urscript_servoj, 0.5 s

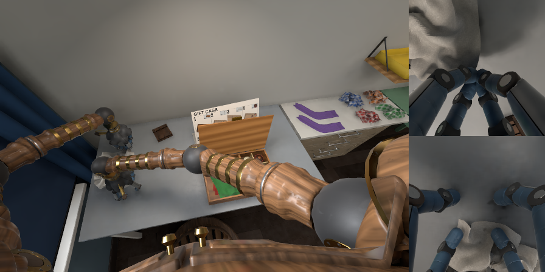R joints -29 49 -71 56 47 -81 13, 455 356 19, -1 -1 -100, 37 93 -1, 69, tips 0 -45 179, 44 0 179, 1 44 178, -44 0 179. L joints 53 71 -110 83 72 -69 -105, 695 355 74, 0 0 -100, 79 61 0, 1, tips 0 9 181, 11 1 180, -1 -11 181, -9 -1 183. Torso joints 504. Base. Camera 107 -9 936, 55 -11 -83, -19 -98 0
servoj([-0.5023, 0.8556, -1.2386, 0.9814, 0.8162, -1.4150, 0.2316]) # right
rq_move(165) # right
set_thumb([0.000, -0.045, 0.179]) # right
set_index([0.044, 0.000, 0.179]) # right
set_middle([0.001, 0.044, 0.178]) # right
set_ring([-0.044, 0.000, 0.179]) # right
servoj([0.9224, 1.2374, -1.9230, 1.4534, 1.2537, -1.1986, -1.8324]) # left
rq_move(254) # left
set_thumb([0.000, 0.009, 0.181]) # left
set_index([0.011, 0.001, 0.180]) # left
set_middle([-0.001, -0.011, 0.181]) # left
set_ring([-0.009, -0.001, 0.183]) # left
set_torso([0.504])
set_base([0.000, 0.000, 0.0000])

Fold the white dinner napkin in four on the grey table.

servoj([-0.5105, 0.8593, -1.2344, 0.9622, 0.8212, -1.4080, 0.2217]) # right
rq_move(181) # right
set_thumb([0.000, -0.037, 0.178]) # right
set_index([0.038, 0.000, 0.178]) # right
set_middle([0.000, 0.039, 0.179]) # right
set_ring([-0.038, -0.001, 0.179]) # right
servoj([0.9220, 1.2372, -1.9225, 1.4520, 1.2547, -1.1987, -1.8338]) # left
rq_move(255) # left
set_thumb([0.000, -0.009, 0.170]) # left
set_index([-0.014, 0.000, 0.164]) # left
set_middle([0.000, 0.014, 0.165]) # left
set_ring([0.020, 0.000, 0.166]) # left
set_base([0.000, 0.000, 0.0005])
